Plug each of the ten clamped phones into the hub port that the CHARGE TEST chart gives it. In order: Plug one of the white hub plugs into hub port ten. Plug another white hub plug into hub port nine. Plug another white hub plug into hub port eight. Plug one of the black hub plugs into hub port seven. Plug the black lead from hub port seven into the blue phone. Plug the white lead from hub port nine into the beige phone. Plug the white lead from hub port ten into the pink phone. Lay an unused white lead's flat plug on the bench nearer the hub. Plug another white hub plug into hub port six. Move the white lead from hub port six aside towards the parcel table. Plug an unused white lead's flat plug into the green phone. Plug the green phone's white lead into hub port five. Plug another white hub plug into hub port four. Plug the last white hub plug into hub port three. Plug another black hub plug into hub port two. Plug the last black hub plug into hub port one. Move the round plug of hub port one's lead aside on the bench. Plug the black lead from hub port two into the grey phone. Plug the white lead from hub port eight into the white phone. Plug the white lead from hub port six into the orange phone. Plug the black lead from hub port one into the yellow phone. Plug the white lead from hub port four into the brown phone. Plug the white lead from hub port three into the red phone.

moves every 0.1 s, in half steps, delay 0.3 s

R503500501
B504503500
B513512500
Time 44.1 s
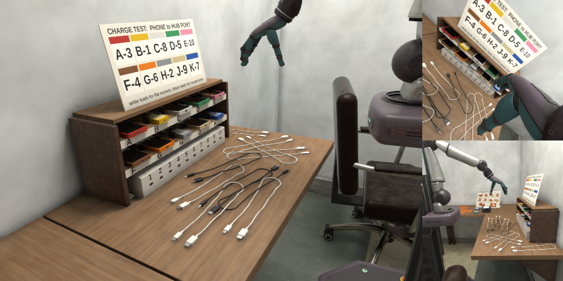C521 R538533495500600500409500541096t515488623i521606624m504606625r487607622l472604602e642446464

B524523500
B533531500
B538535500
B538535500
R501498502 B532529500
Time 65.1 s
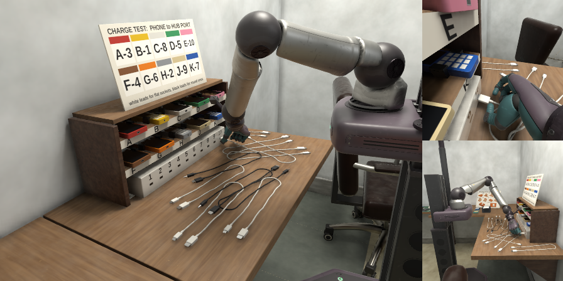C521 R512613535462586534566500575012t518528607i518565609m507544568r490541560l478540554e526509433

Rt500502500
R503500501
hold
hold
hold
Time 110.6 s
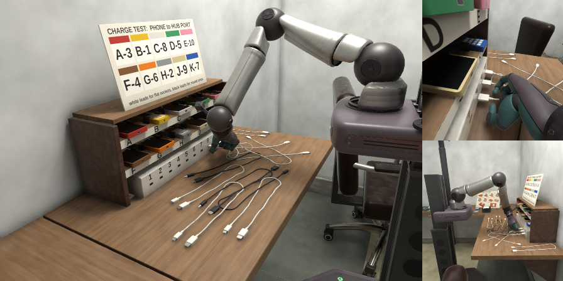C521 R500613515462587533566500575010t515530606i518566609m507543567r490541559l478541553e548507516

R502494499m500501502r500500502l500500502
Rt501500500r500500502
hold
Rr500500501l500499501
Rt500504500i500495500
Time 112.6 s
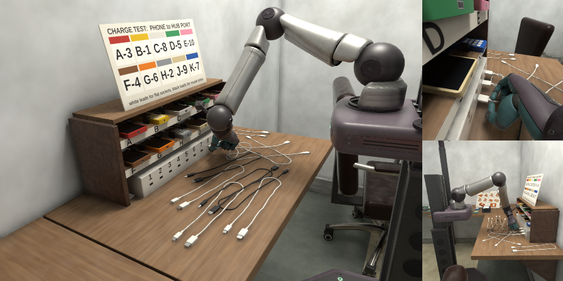C521 R500612515463587533566500575000t517533606i520550607m507544574r490540565l478539559e548506516

R497498504t501511494i502488491m500500497r500500498l500501498
R492498507t503519488i505482485r500500497l500500497
R487498509t503521487i505480483m500500497
R483500511t503521487m500500497r500500497l501500497
R483502511m500500497r500500497
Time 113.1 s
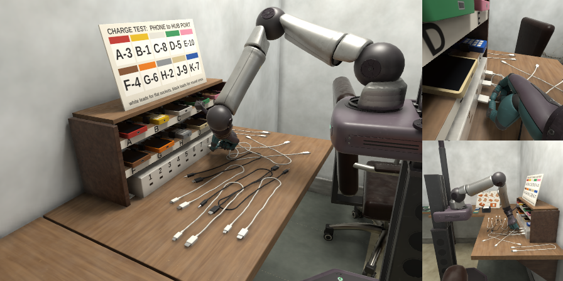C521 R500612516463587533566500575000t518536606i520548607m507544572r490540564l479539558e548506516

R483504511m500500497l501501498
R485504510m500500497r500500497l500500498
Rm500500497l500500498
R488502511m500500497r499500497l500500498
Rm500500497l500501498
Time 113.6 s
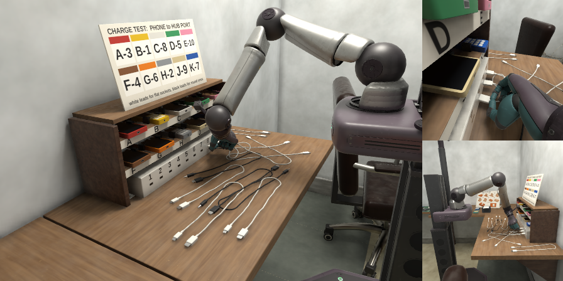C521 R499613516463587533566500575000t518537605i520548606m507544568r491540560l479540554e548507515

Rm500500497r499501498
Rm500501498l500501499
R499500503l500501499
Rr500501499
R498500501t503521486l500501499
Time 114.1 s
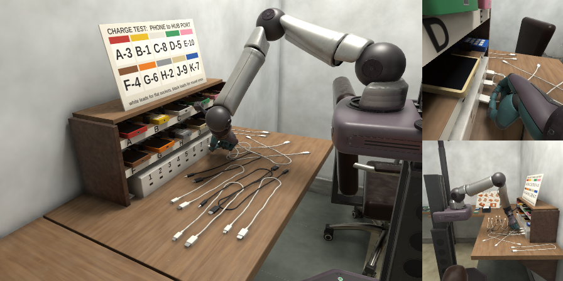C521 R499613516463587533566500575000t518537605i520548606m507544563r490541557l479541552e548507516

Rr500502499
hold
R502498499
hold
hold
hold
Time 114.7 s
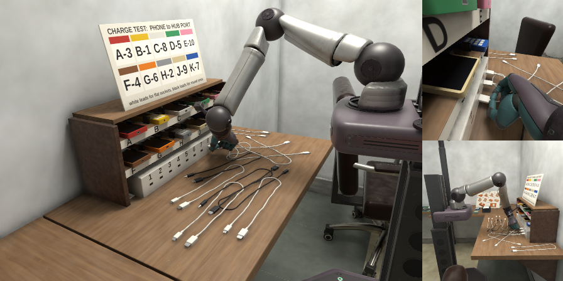C521 R499613516463587533566500575000t518537606i520548607m507545563r490543556l478542551e548507516

R502498499
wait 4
Rt503519488i504485486m500500501r500500501l500500501
Rt501509494i501496494m499501503r500500503l501498503
Rt500499499i499509500m499499508r500498509l501497505
Rt500496501i498512501m499499509l501498507
Rt500495501i497512501m500499508
Ri499507501m500499504r500499503
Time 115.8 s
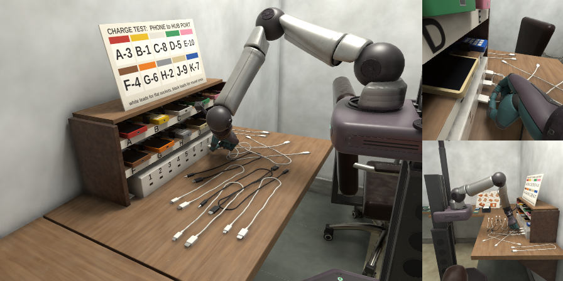C521 R499613516462587533566500575000t518538606i520550607m506545565r490543558l478541552e548506516

Ri500502500m500500502l500500502
Ri500499500
R504494498
R504486495t500499500i500501500
R515470482500494500500t500495501i499504500
R533454464500482500500
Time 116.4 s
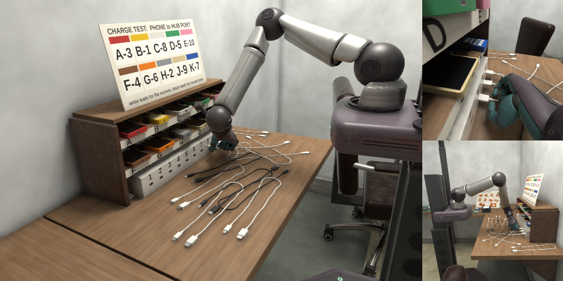C521 R499613516463587533566500575004t518533606i518561608m506543574r490540566l479539559e548506515

R535448440500462500500t500497500
R521450418500442500500i500501500
R501464406500426500500e513452482
R485476401500418500500e507464483
R477486403500414500500e507472487
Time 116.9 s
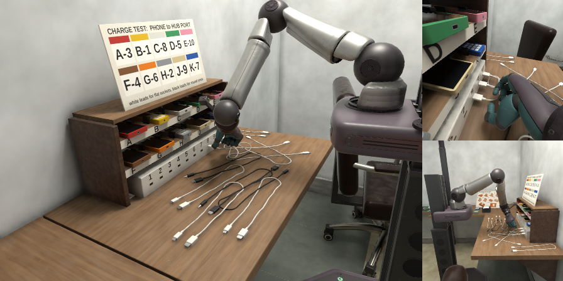C521 R504605508458587528555500584011t518529607i517565608m506544575r490540566l479539560e552496514

R471488404498414501500e507476487
R468502404498414501500e501490493
R463518406500418500500e489508497
R464542422500434500500
R467560443500456500500
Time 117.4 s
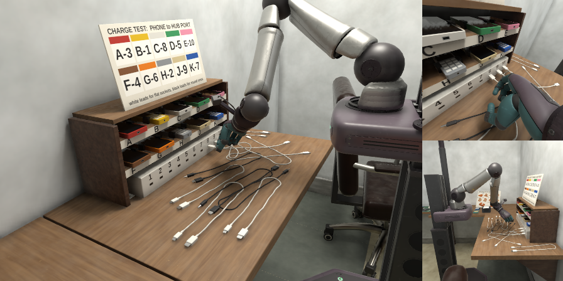C521 R498601484450587494488500599010t518529606i518565608m506544575r490540566l479539560e553490510

R477556467498476501500
R490536485
hold
hold
hold
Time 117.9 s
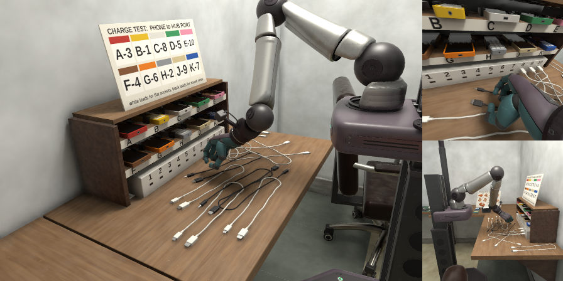C521 R492610471455587479457500590010t518529606i518565608m506544575r490540566l479539560e546499510

hold
R497502499500498500500
R483514493500490500500
R467530486502482499500
R466538484500482500500
R477536487
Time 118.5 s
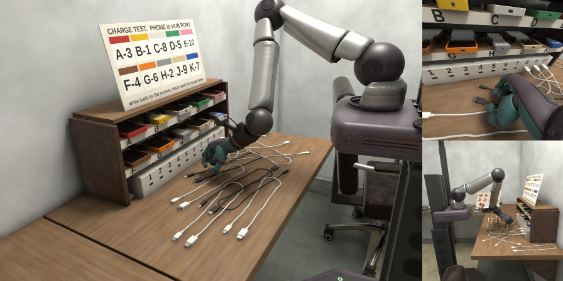C521 R491611471455587478456500590010t518529606i518565608m506544575r490540566l479539560e546500510

R489524492
R496514497
hold
hold
hold
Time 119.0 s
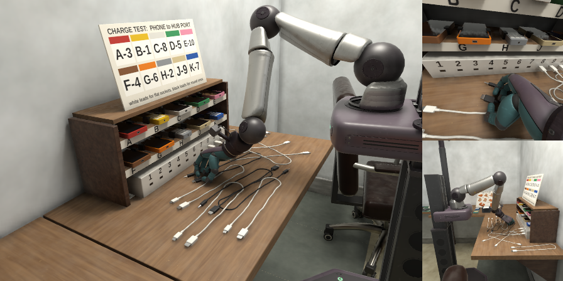C521 R486618468457587474448500585010t518529606i518565608m506544575r490540566l479539560e542506509

Rt500505500i500495500
hold
hold
Ri501495500
Rt499499499i500498499
Rt500504497i501494497m500500498r500501498l500500498
